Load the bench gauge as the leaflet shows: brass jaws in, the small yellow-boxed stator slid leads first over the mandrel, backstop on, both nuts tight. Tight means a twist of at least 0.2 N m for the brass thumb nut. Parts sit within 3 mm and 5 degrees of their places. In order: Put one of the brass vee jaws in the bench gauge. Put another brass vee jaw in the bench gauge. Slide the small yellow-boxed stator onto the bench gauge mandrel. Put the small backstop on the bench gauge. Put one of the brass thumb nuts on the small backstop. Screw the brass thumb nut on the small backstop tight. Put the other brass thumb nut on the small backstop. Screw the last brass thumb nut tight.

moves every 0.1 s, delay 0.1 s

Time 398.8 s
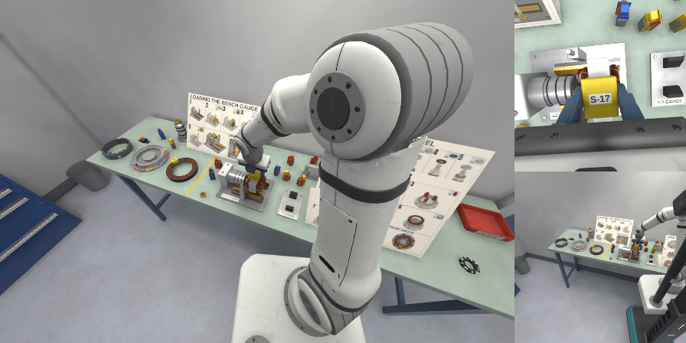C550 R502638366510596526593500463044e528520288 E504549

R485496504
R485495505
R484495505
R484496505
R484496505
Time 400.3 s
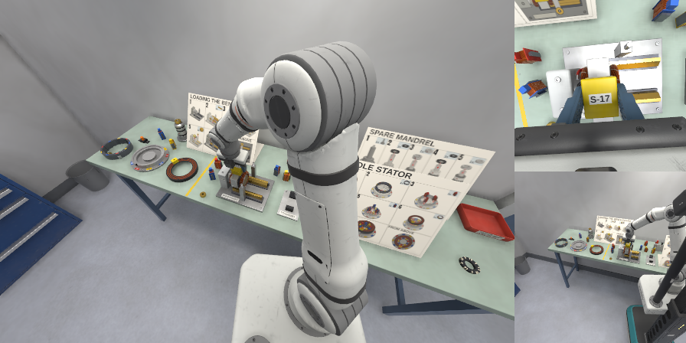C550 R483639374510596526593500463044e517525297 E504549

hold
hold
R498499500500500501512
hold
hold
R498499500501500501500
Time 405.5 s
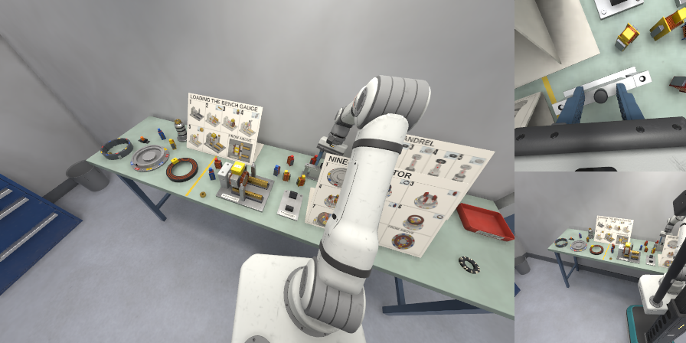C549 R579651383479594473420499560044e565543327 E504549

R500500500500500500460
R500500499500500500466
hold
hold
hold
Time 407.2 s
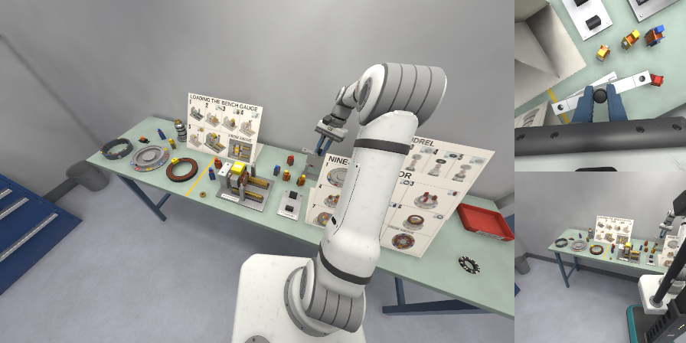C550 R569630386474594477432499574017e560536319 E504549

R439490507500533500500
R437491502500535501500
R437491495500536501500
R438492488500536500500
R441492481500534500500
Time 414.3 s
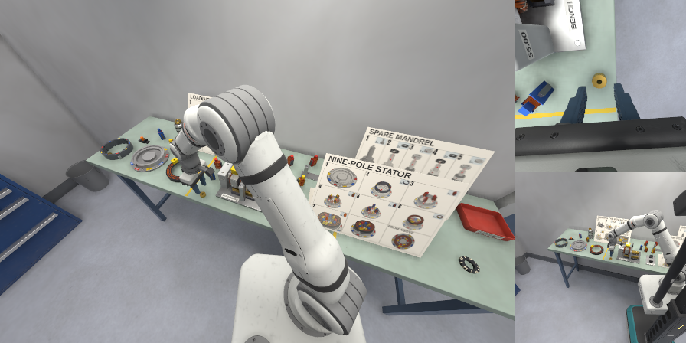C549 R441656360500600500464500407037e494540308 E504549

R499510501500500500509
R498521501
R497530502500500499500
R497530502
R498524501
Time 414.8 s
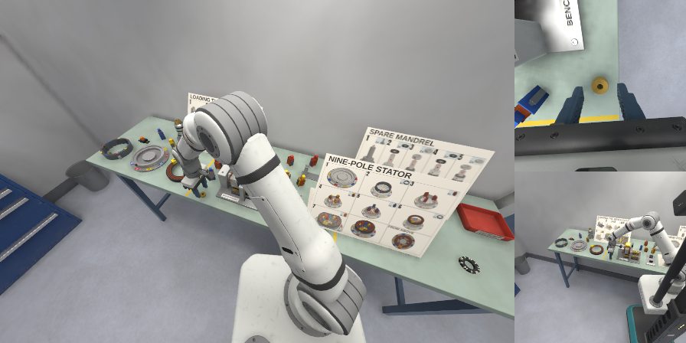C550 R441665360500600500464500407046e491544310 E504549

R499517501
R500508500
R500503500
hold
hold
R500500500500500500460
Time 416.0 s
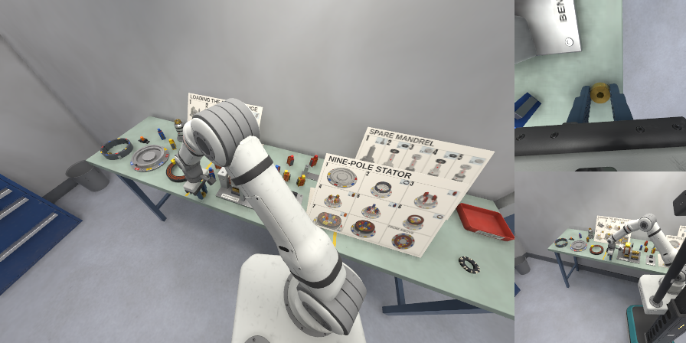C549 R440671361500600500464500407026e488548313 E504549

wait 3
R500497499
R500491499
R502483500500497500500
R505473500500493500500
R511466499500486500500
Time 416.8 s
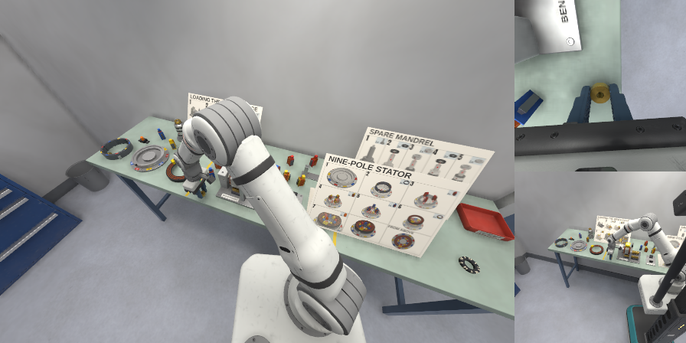C549 R440668361500600500465500406025e489546312 E504549

R517462498500478500500
R523462497500469500500
R528461496500461500500
R533463495500455500500
R535464495500452500500
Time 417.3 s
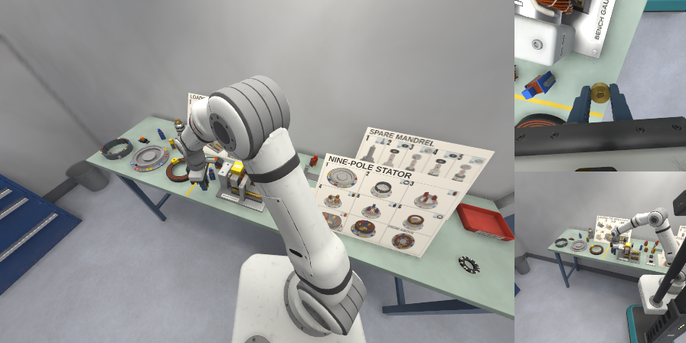C550 R449650360500600500507500400025e500535305 E504549

R536468495499451500500
R535471495500451500500
R535474494500451500500
R535477494500451499500
R535481495500451499500
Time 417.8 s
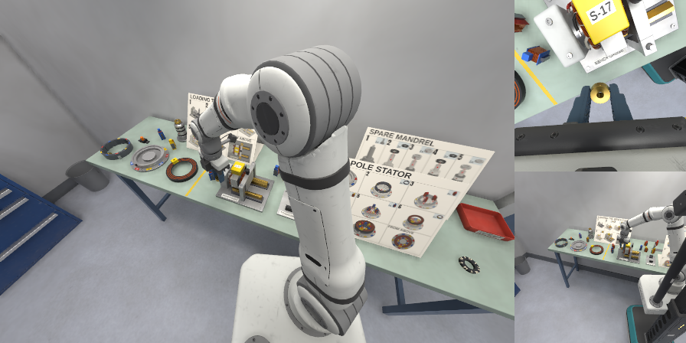C549 R467634357500600500579501438025e515524294 E504549

R534485496500452500500
R532488496500456500500
R529492495500460500500
R522499496500468500500
R514505498500479500500
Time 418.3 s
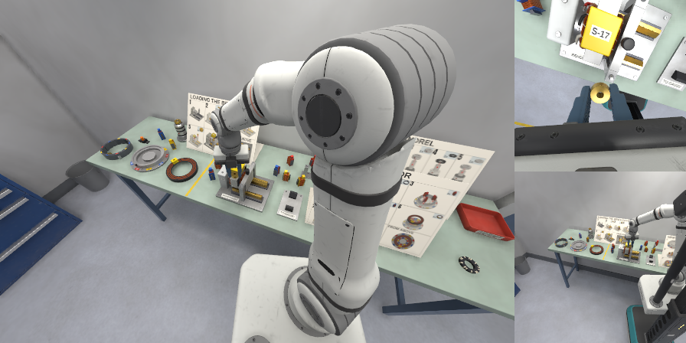C549 R483627354500600501599500512025e525519286 E504549

R507506499500489500500
hold
hold
R500500500
hold
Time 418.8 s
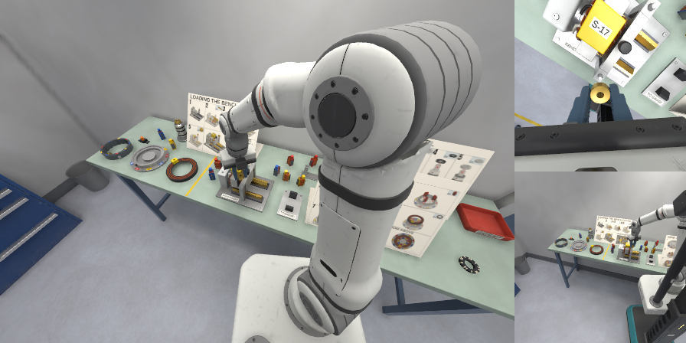C549 R487628353500600501595500532025e527519285 E504549

hold
hold
R500504500
R500510501501500500500
R500517501
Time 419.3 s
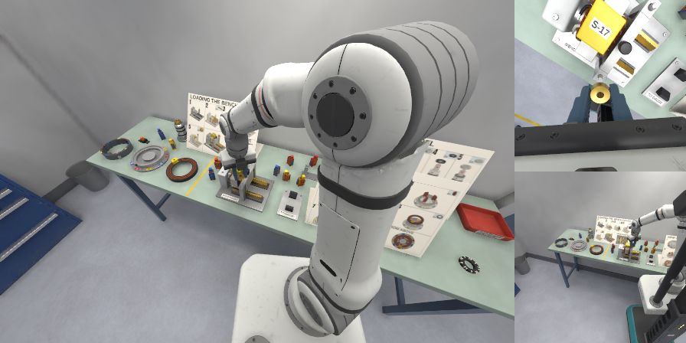C549 R487630353500600501595500532025e527519286 E504549

R500520501
R500518501
R500513501
R500509500
R500508500
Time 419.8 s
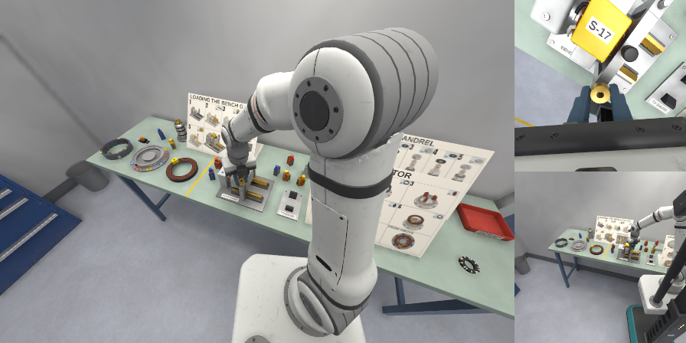C549 R487638354500600501595500532025e524521290 E504549

R500506500
R500505500500504500500
R500503500500523500500
R500503500500545500500
R500503500500558500500
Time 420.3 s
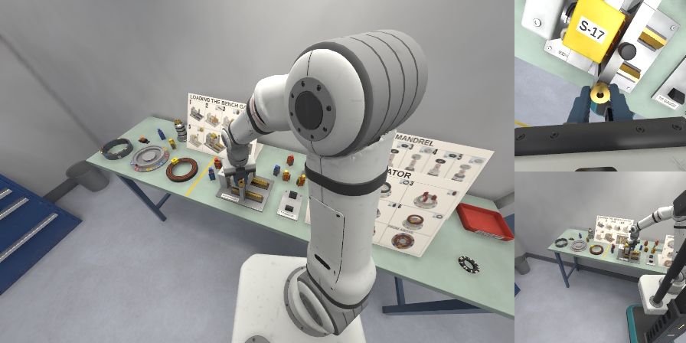C549 R487640354500600501599500513025e523521291 E504549

R500503500500561500500
R499503500500561500500
R499503499500561500500
R499503500500562500500
R499503500500562500500
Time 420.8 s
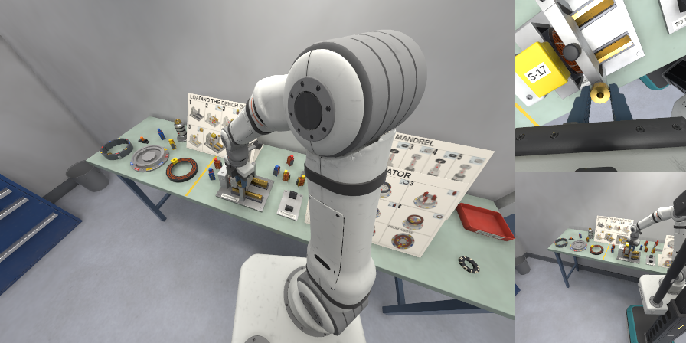C549 R487640354501600501562501421025e523521291 E504549

R498503500500562501500
R498503500500561501500
R498503500500561501500
R498503500500561501500
R498503501500562501500
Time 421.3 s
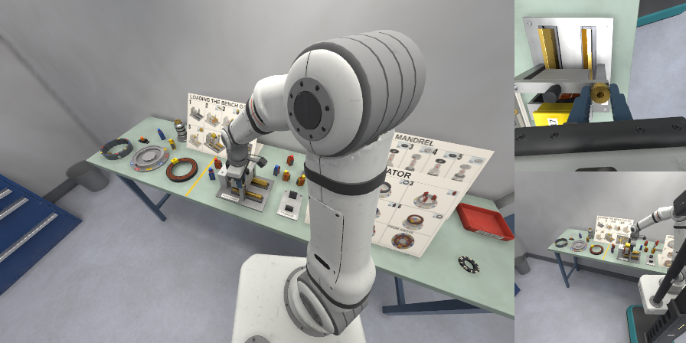C549 R487640354501600501463501407025e523521292 E504549

R498503501500562501500
R498503501500562501500
R498503502500561501500
R498503502500561501500
R498503502500562501500
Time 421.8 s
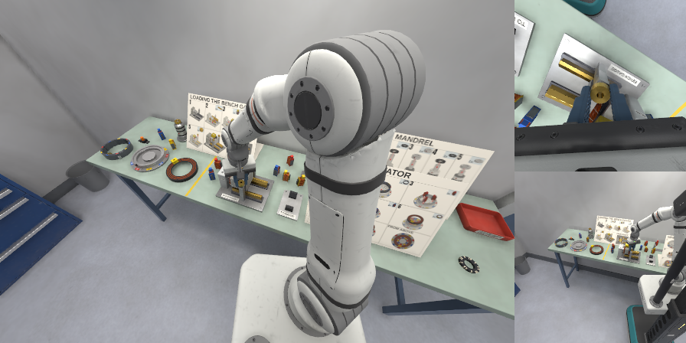C549 R487640354500600500401500486025e523521292 E504549

R499503502501562501500
R499503503501562501500
R499503503500561501500
R500503503500561501500
R500503502501561501500
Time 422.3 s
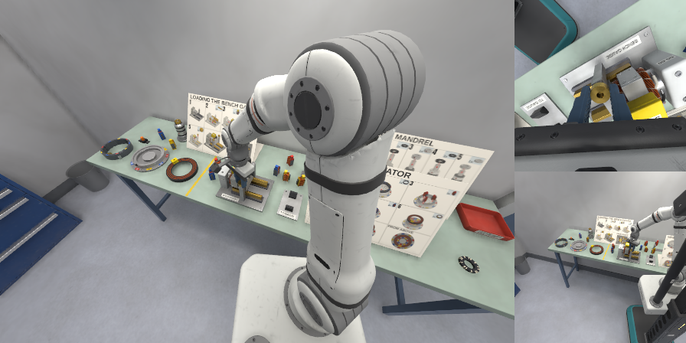C549 R487640354500600500438500579025e523521292 E504549

R500503502501562500500
R500503502501562500500
R501503502501562500500
R501503501501561500500
R501503501501557500500
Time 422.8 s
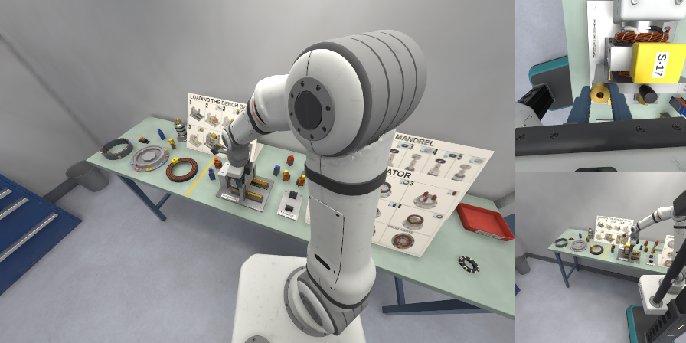C549 R487640354499600501538499593025e523521292 E504549

R501503501501538500500
R501503501501517500500
hold
hold
R500503501500500499512
hold
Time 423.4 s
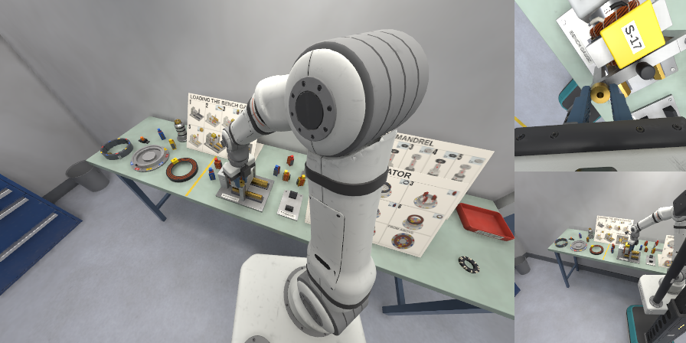C549 R487640354499600502574499568025e523521291 E504549

hold
hold
R501500499501497500500
R501499499500477500500
R500499499500455500500
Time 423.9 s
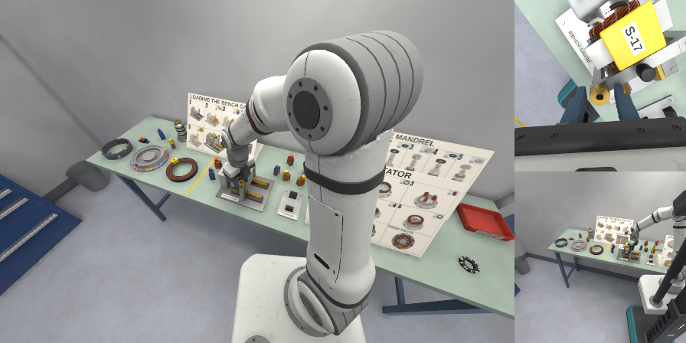C549 R487641354500600502573499569037e523521292 E504549

R499498499500442499500
R499498499500439500500
R500498499500438500500
R500500500500439500500
R500500500500439499500
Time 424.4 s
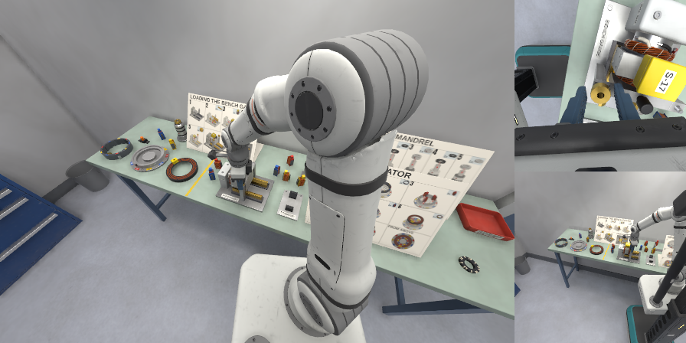C549 R487640354500600501490498599037e523521291 E504549

R500500500500439499500
R500500500500439500500
R500500500500439500500
R500500500500439500500
R500500500500438499500
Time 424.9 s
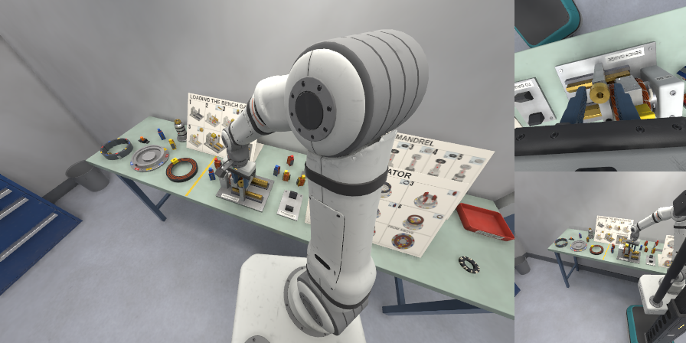C549 R487640353499600501409499541037e523521291 E504549

R500500500500438499500
R500500500500439500500
R500500500500439500500
R500500500500439500500
R500500499501439500500
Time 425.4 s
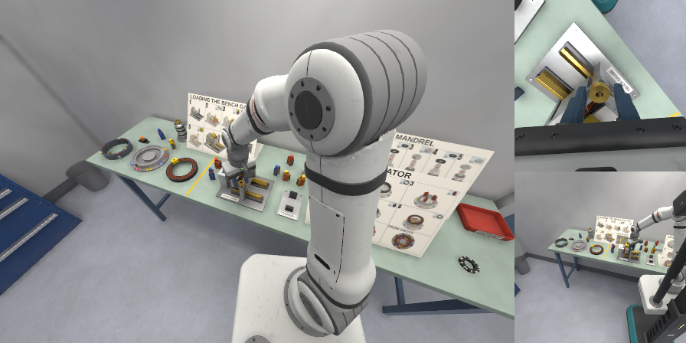C549 R487640354500600501420500440037e523521291 E504549

R500500499501439500500
R501500500501439499500
R500500500500438499500
R500500500500439499500
R500499500500439500500
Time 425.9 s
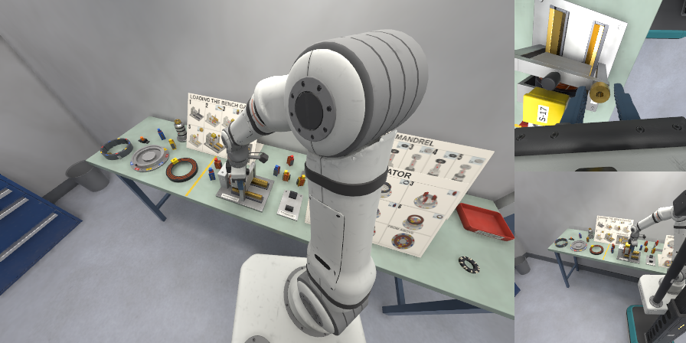C549 R487640353500600501513501401037e523521291 E504549

R500499500500439500500
R500500500500439500500
R500500500501439499500
R500500500501438499500
R500500500500438500500
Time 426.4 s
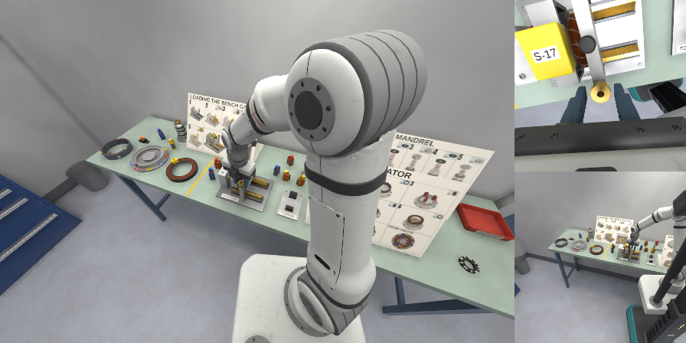C549 R487640353500600501592500462037e523521291 E504549

R500500500500443500500
R500500500500463500500
R500499500500484500500
R500500500
hold
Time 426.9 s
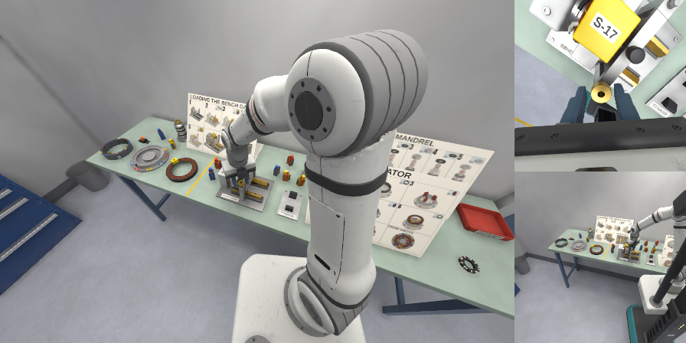C549 R487640353500600501593500536037e523521291 E504549

hold
hold
R500500500500500500463
hold
hold
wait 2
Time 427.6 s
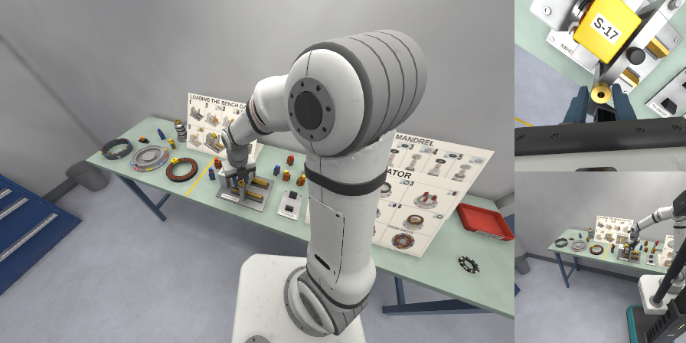C549 R487640353500600501593500536028e523521291 E504549

hold
R499499500500504500500
R499499500500524500500
R499500499500545500500
R499500499500558500500
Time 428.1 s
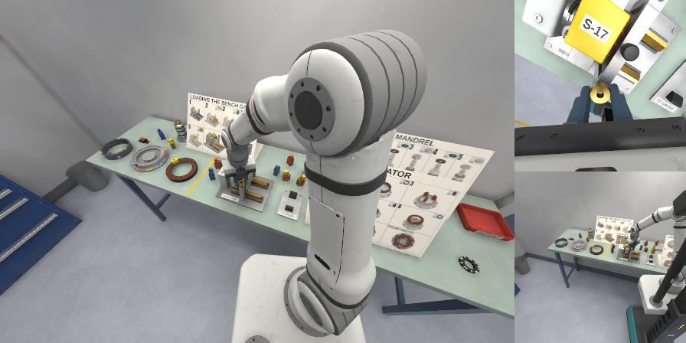C549 R487640354500600501599500517026e523521291 E504549

R499500499500561501500
R499500499500562501500
R499500499500562501500
R499500499500562501500
R499500499500562501500
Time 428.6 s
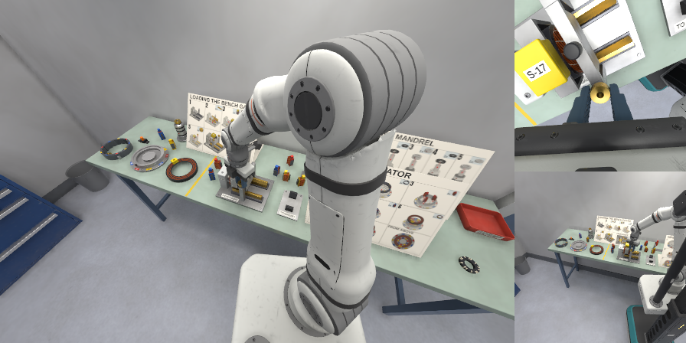C550 R487640353501600501564501424026e523521291 E504549

R499500499500562501500
R499500499500562501500
R499500500500562501500
R499500500500562501500
R499500500500562501500
